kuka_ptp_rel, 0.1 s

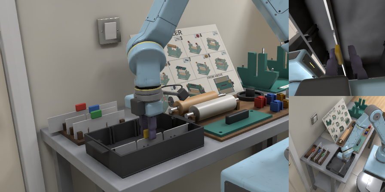R joints -22 29 27 127 -35 35 -28, 347 271 921, 0 0 -100, 100 -3 0, 22. Torso joints 525. Camera -269 733 1231, 78 -57 -27, -60 -80 -6

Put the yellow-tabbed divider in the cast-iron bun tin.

PTP_REL {A1 0.57, A2 -0.75, A3 0.68, A4 -0.12, A5 0.47, A6 0.98, A7 -0.89}
